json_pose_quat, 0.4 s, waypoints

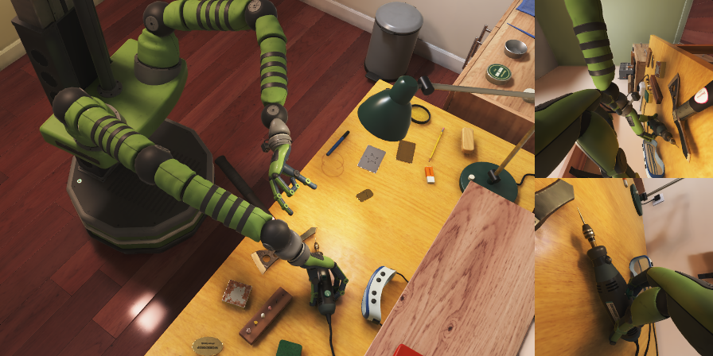R 971 -378 771, 40 -44 -81, 71 70 -3, 46, tips 15 12 148, 24 73 145, 6 73 144. L 812 -193 898, 85 -25 -47, 12 95 -30, 84, tips 15 28 141, 15 -110 144, 7 -33 81. Camera 1060 -940 2118, -24 51 -82, 89 46 2
{"right": {"position": [0.971, -0.378, 0.771], "rotation": [0.281, 0.364, 0.878, -0.131], "gripper": 0.046, "thumb": [0.015, 0.012, 0.148], "index": [0.024, 0.073, 0.145], "middle": [0.006, 0.073, 0.144]}, "left": {"position": [0.812, -0.193, 0.898], "rotation": [0.489, -0.023, 0.857, -0.161], "gripper": 0.084, "thumb": [0.015, 0.028, 0.141], "index": [0.015, -0.110, 0.144], "middle": [0.007, -0.033, 0.081]}}

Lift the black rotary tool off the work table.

{"right": {"position": [0.971, -0.378, 0.801], "rotation": [0.275, 0.366, 0.880, -0.130], "gripper": 0.031, "thumb": [0.018, 0.043, 0.147], "index": [0.021, 0.044, 0.134], "middle": [0.006, 0.057, 0.139]}, "left": {"position": [0.813, -0.194, 0.897], "gripper": 0.085, "thumb": [0.015, 0.027, 0.141], "index": [0.016, -0.110, 0.144]}}
